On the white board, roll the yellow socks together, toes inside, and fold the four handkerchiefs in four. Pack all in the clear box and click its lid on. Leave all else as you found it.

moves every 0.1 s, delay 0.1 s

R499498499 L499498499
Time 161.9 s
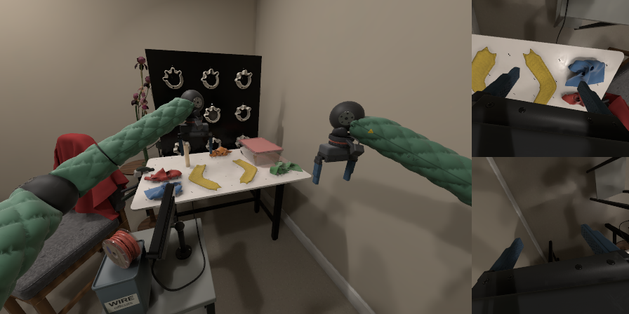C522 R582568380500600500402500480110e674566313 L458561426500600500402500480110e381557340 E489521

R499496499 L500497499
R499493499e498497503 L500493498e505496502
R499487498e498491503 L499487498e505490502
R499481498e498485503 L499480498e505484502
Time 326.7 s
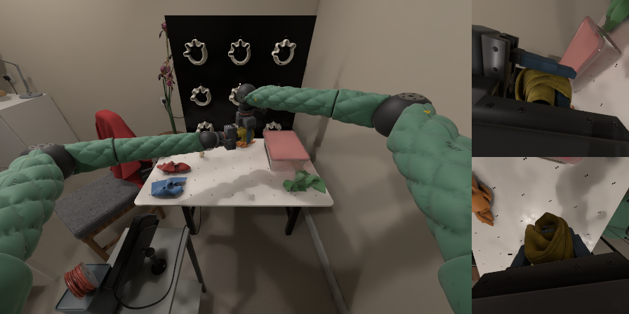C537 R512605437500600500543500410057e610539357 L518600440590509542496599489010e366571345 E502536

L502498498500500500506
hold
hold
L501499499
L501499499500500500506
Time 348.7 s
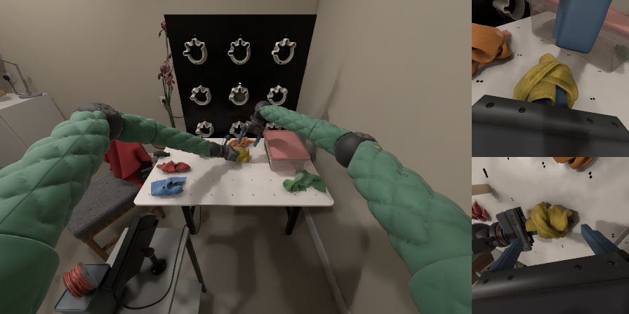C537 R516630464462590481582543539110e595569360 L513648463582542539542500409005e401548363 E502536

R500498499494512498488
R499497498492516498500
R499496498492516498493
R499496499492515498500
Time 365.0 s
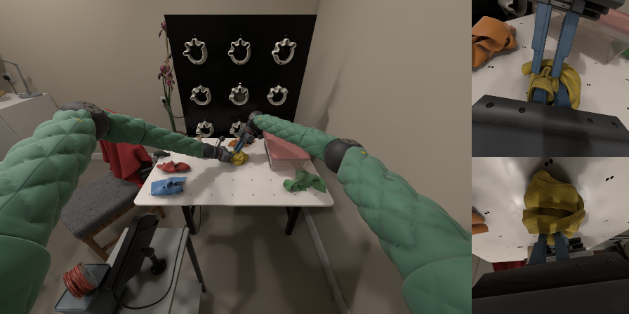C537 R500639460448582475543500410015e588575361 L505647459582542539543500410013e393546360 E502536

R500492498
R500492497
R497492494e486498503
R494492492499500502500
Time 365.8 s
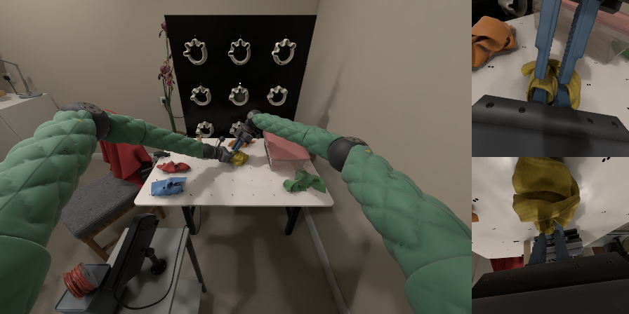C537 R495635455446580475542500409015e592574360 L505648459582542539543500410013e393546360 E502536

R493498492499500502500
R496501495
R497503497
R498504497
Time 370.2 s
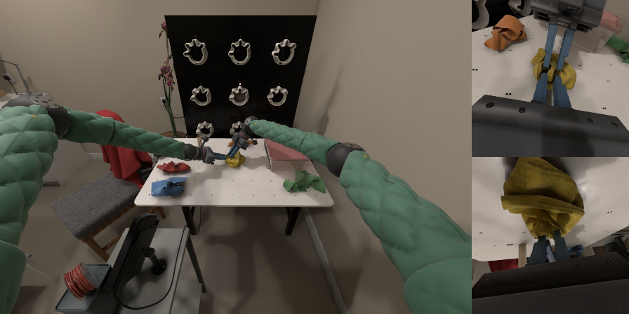C537 R491642452444579474543500409015e590579360 L484642448582542539543500410013e373539350 E502536

L495496496
hold
hold
hold
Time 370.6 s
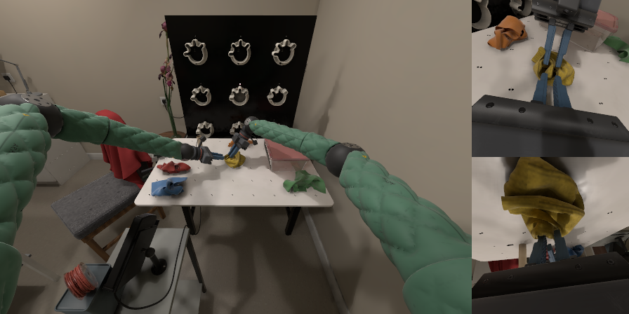C537 R492642452444579474543500409015e590579360 L482641447582542539543500410013e372538349 E502536

hold
hold
L501498499
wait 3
R499493498
R497488497
R496481497
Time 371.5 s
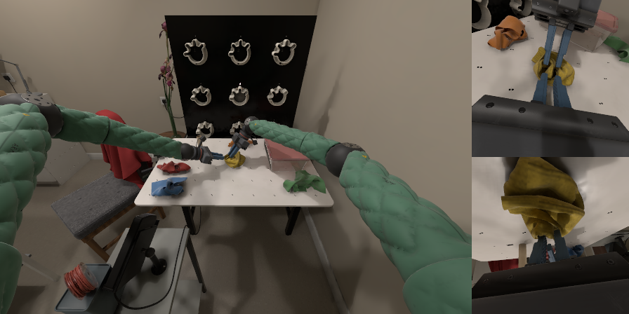C537 R491641452444579474542500409015e591578360 L482641448582542539543500410013e372538349 E502536

R497477496501500500512
R501472497503498497500
R507471497505497493523 L501498499
R513468498507496491500
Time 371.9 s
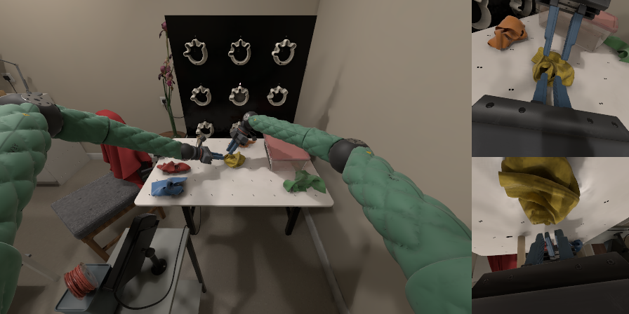C537 R491631451449582476545501410038e593571361 L482640448582542539543500410013e372538349 E502536

R517468497507496490511
R519471497507495490500
R519477497507495491508
R523483497507494491500
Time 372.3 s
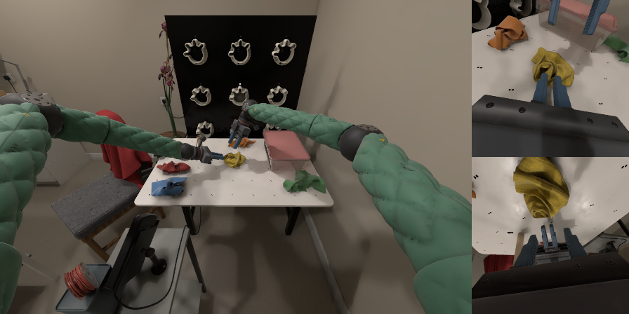C537 R497621450460590481550504413057e599560361 L482640448582542539543500410013e372538349 E502536

R526488496507493490508
R528492495507492490500
R531492495506492490508
R533493494506491490500
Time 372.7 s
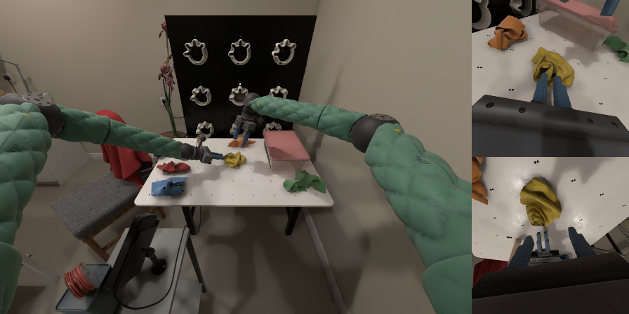C537 R507617449474596487558505419073e605552359 L482640448582542539543500410013e372538349 E502536

R534493494506491490508
R531495495506492490500
R527495497507492490508
R521496498507492490500
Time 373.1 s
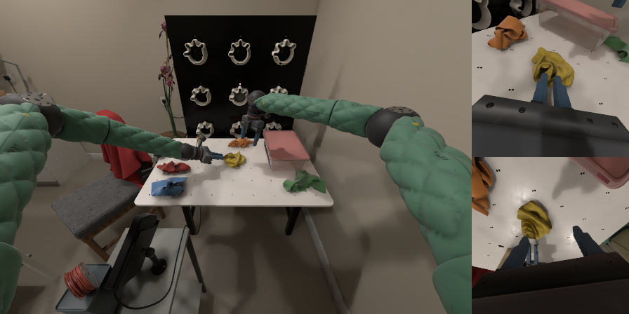C537 R521615448491599495569503428089e612546356 L482640448582542539543500410013e371538349 E502536

R515497498506492490500
R508497498
hold
R502499499500500500500
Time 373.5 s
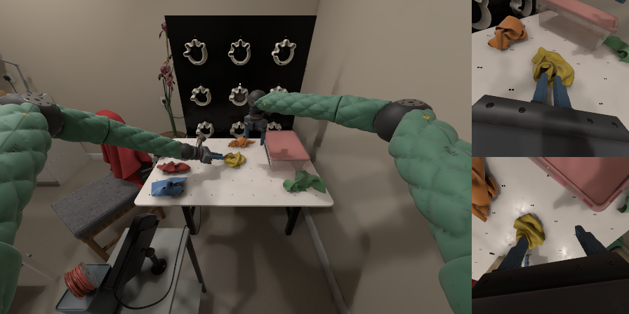C537 R525614448500600500574500433089e613543356 L482640448582542539543500410013e372538349 E502536

hold
R500499500500499500494 L501498499500500500497
R495501503500494500500
R490503507500489500487 L502498499500500500496
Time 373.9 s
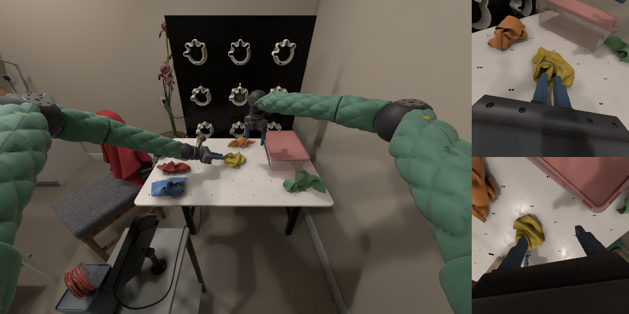C537 R525614448500600500575500434089e611543356 L482640448582542539543500410009e372538349 E502536

R483508513501486500500 L503499500
R477511517501485500493 L504499500500500500497
R476514519500485500500 L504499501
R478514518500486500494 L504499501
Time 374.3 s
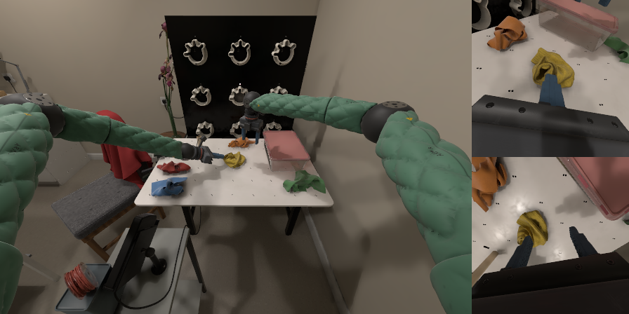C537 R516619455500600500588500453069e600547360 L483641448582542539543500410000e373538350 E502536

R482517515501487500500 L505501501
R484519511501489500494 L506504501
R486522511501489500500 L507509503
R487524511500489500494 L508513504
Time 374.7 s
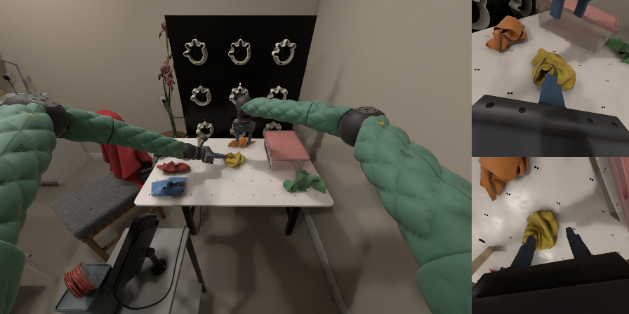C537 R508627461500600500595500468057e589552363 L485643450582542538543500410000e375540351 E502536

R488525510500490500500 L507515505
R489522508501490500493 L506514504
R493516505501490500500 L504510502
R496509502501490500500 L504506501
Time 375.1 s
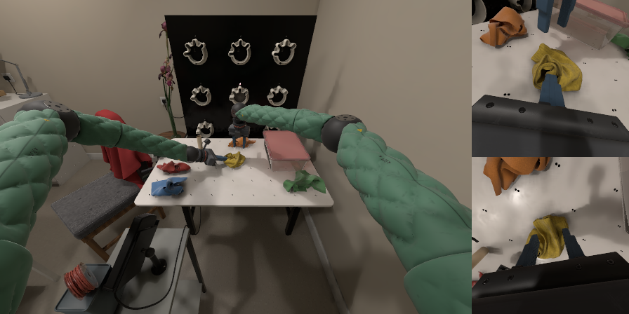C537 R504637464501600500598499481044e580559364 L487649451582542538543500409000e379545353 E502536

R499502501
hold
R501499499500500501500
hold
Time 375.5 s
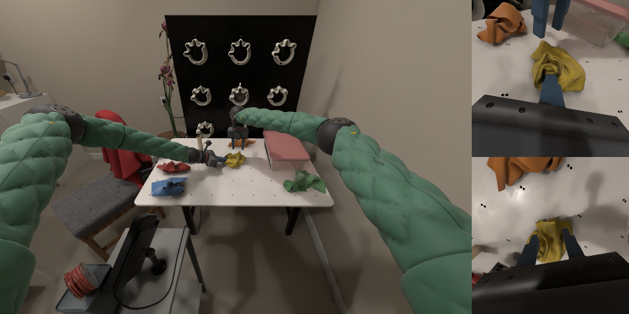C537 R503638465500600500599500488044e579559364 L488650452582542538543500410000e379546354 E502536

hold
R500503499
R499509499
R499517499
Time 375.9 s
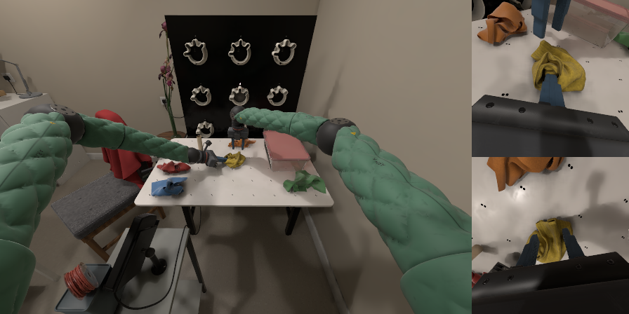C537 R503641466500600500599500488044e578561364 L488650452582542539543500410000e379546354 E502536

R499520500
R500518500
R500512500500500500491
R501506499
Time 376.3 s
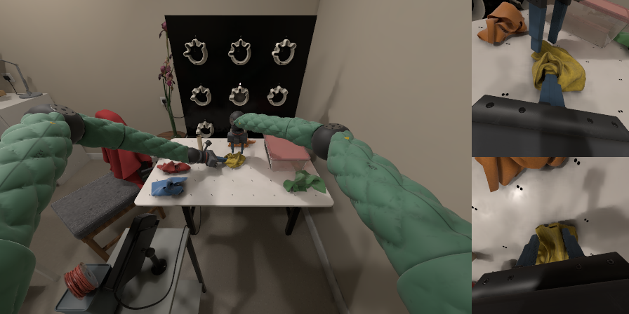C537 R503648466500600500599500488044e576565364 L488650452582542538543500410000e379545354 E502536

R502501498501500500486
R503498498
R504498498500500500491
R505498498
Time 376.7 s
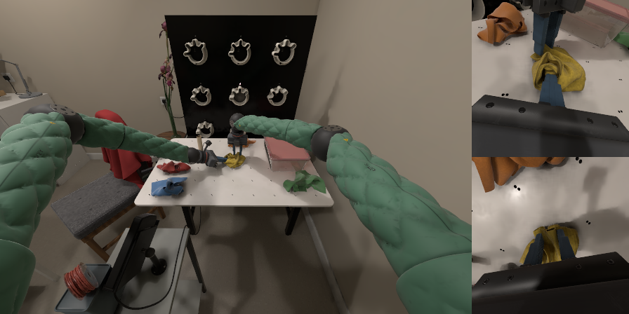C537 R503649466500600500599500488017e576565364 L488650452582542539543500410000e379545354 E502536

R505498498500500500491
R505498499
R504498498500500500495
R503498498
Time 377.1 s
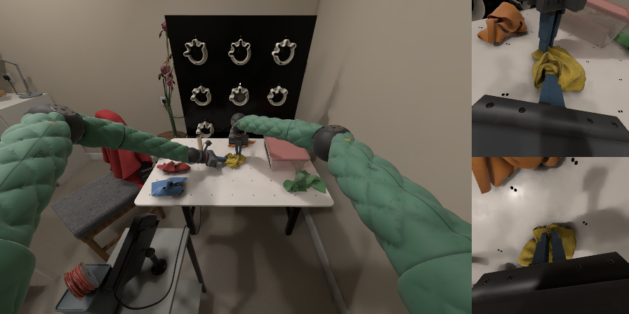C537 R505649466500600500599500488003e578565364 L488650452582542538543500410000e379546354 E502536

R502498498
hold
hold
R500494498500499500500
R499489498500497500500
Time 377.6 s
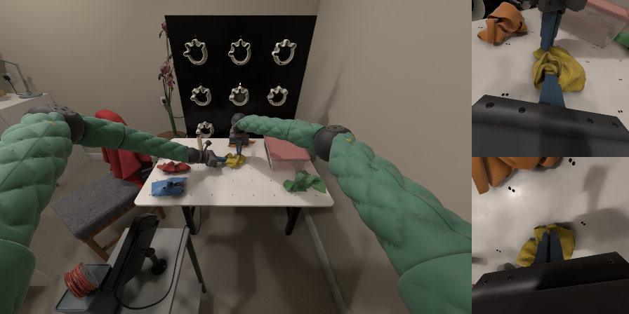C537 R505649466500600500599500488003e578565364 L488650452582542539543500410000e379546354 E502536

R498482497501496500500
R497479496501497500500
R497480497500497500500
R498485497499497500500
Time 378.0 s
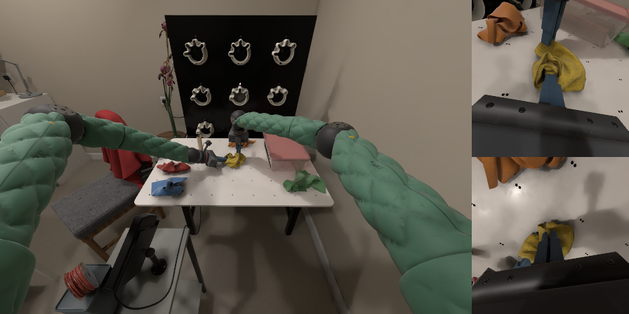C537 R504642465500600500600500493003e579561364 L488650452582542539543500410000e379546354 E502536

R500491498
R501496498500499500500
R501498499
hold
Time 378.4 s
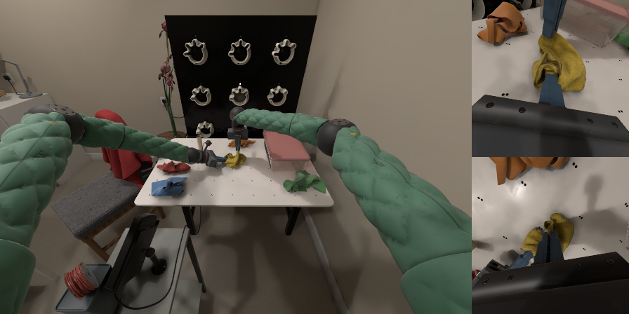C537 R503640465500600500600500495003e579560364 L488650452582542538543500410000e379546354 E502536

R501498499500501500500
R504499500500504500500 L500499499
R508501501500508500500 L501500499
R512502503501511500500 L501500499
R514503504501511500500 L501500499
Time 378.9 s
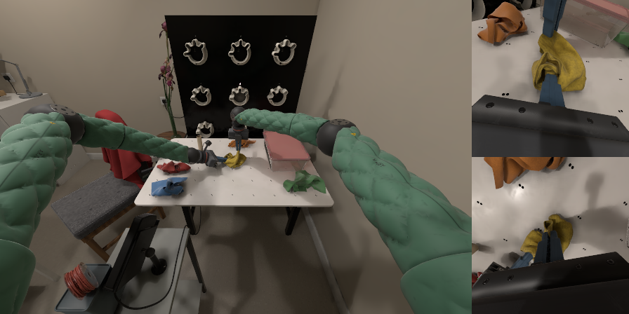C537 R505640465500600499599500488003e580561364 L488650452582542538543500410000e379546354 E502536

R515503504500509500500
R514504503500508500500
R512505503500507500500
R513506504500507500500
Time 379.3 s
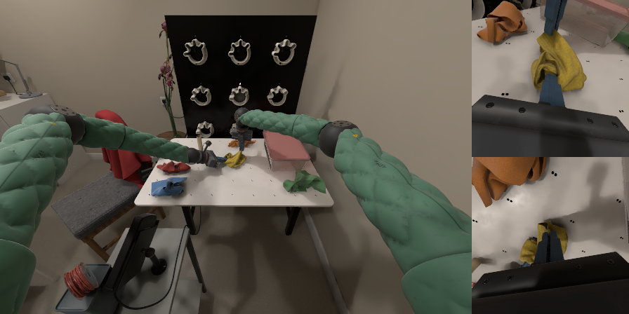C537 R510643468500600500597500475003e582562364 L487650452582542539543500410000e379546354 E502536

R512506503500506500500
R511507502501506500500
R509509501501506500500
R508510501500505500500
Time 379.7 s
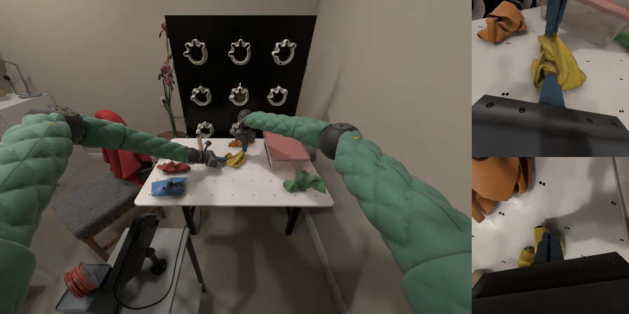C537 R515646469500600500594500467003e583564363 L487650452582542539543500410000e379546354 E502536

R506508500500504500500
R505507499500503500500
hold
R502500499500501500500
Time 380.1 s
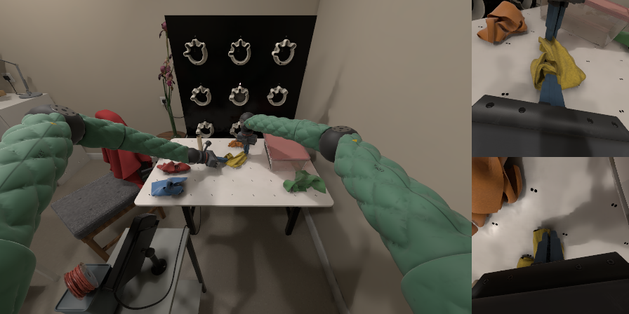C537 R517650470500600500592500462003e583566363 L487650452582542539543500410000e379546354 E502536

hold
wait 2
R501498498500500500515
R501498498500500500507
hold
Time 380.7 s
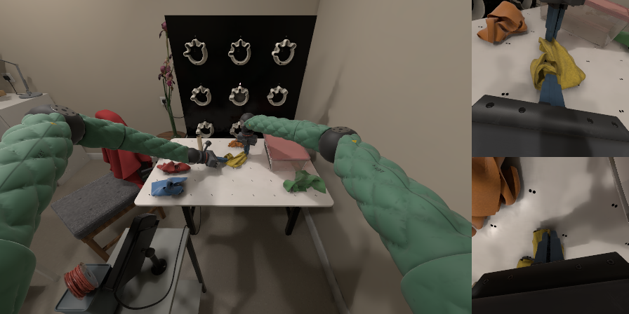C537 R517650470500600500592500461003e582566363 L487650452582542539543500410000e379546354 E502536

hold
hold
hold
R501497499501500500510
hold
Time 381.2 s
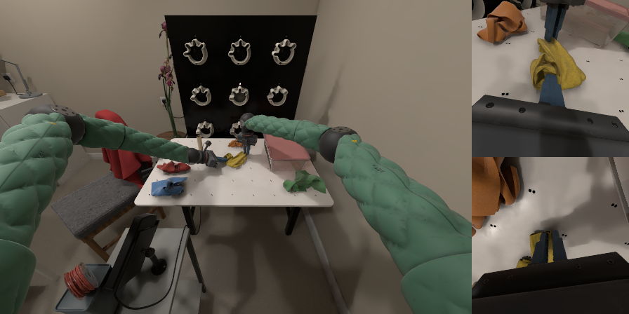C537 R517650470500600500592500461009e583566363 L487650452582542539543500410000e379546354 E502536

R501496498500500500520
R500491497500501500500
R498486497500502500510
R497483496500502500500
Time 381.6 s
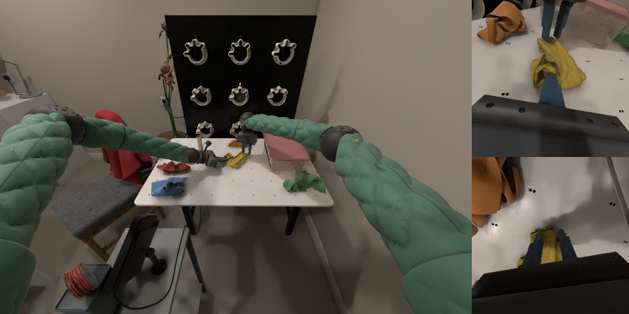C537 R517647469500600500592500460039e583564363 L487650452582542538543500410000e379546354 E502536

R495485493500503500500
R492491490
R489496487500503501504
R489499487
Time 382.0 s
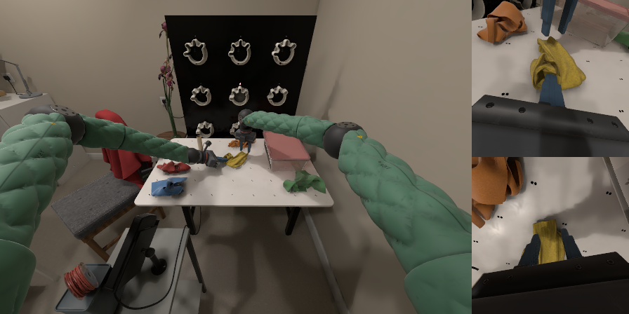C537 R513644466500600500590500457043e585562363 L487650452582542539543500410000e379546354 E502536

R490499489500502500500
R494499493
R498498496500501500500
R501498498
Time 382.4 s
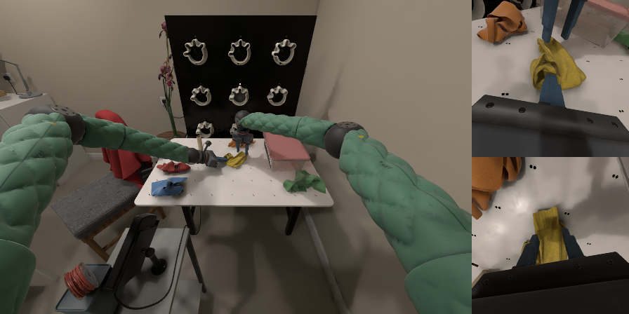C537 R510644463500600500589500455043e586562363 L487650452582542539543500410000e379546354 E502536

hold
R501499499
R501503499
R501507498
R501513498
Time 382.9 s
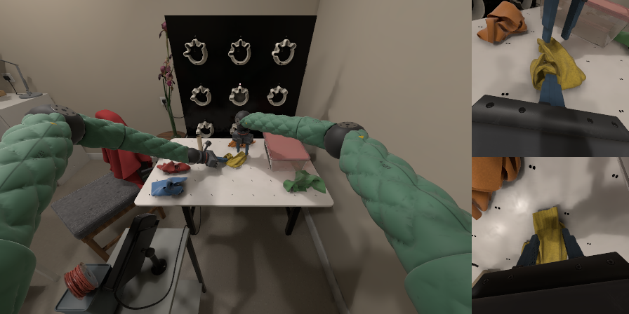C537 R510646463500600500589500455043e585563363 L487650452582542539543500410000e379546354 E502536

R501516499
R501515499
R501511499
R501505498
